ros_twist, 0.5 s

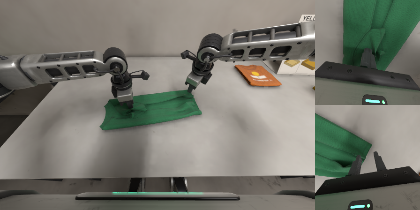R 494 -167 63, 28 -7 -96, 74 -62 26, 37. L 406 121 33, 1 -1 -100, -98 -22 -1, 0. Base. Head 0 52. Camera 115 0 402, 62 0 -78, 0 -100 0

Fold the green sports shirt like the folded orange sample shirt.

right_twist: {linear: {x: 0.014, y: 0.006, z: 0.007}, angular: {x: 0.13, y: 0.20, z: -0.55}}
right_gripper: {position: 0.037}
left_twist: {linear: {x: -0.073, y: -0.010, z: -0.003}, angular: {x: 0.00, y: 0.01, z: 0.00}}
left_gripper: {position: 0.000}
cmd_vel: {linear: {x: 0.000, y: 0.000}, angular: {z: 0.000}}
head: {pan: 0.00, tilt: 0.00}
